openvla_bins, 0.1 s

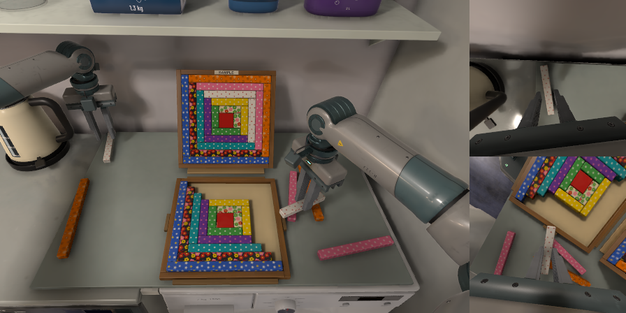R 176 113 697, -2 72 70, -45 -63 64, 21. L -419 -70 886, -3 72 70, 98 -12 17, 33. Base. Camera 1492, 2 -72 -70

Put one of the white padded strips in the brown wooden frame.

115 130 127 129 106 106 20 128 128 128 128 128 128 65 128 128 128
